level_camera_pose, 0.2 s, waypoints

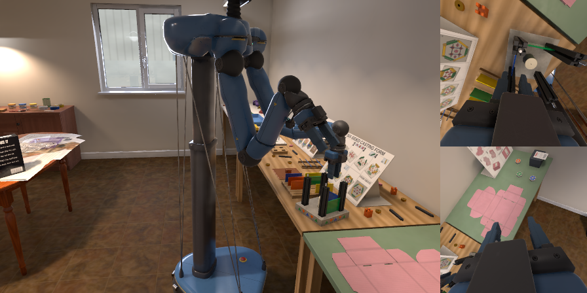R 330 266 830, 47 71 -53, -75 0 -66, 60. L 529 541 1221, 0 100 0, -90 0 -45, 26. Base. Camera 1523, 0 31 95, 100 -1 0
R583566458547571447425500434060 L632635555500600500410500455026 B500500500

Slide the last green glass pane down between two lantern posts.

L632628556500600500413500451026
